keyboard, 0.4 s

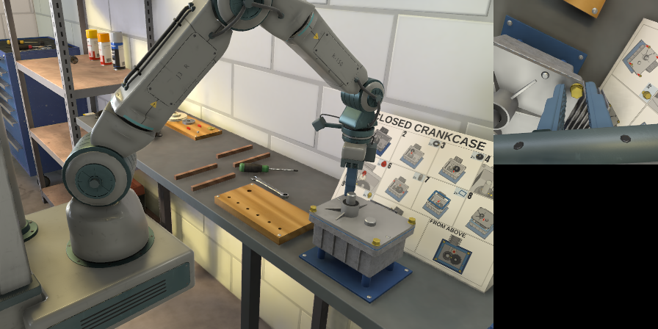R 248 441 875, 0 100 0, 33 0 94, 21. Base. Camera 582, 1 40 92, 100 -2 0

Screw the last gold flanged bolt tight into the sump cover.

> r1 x13
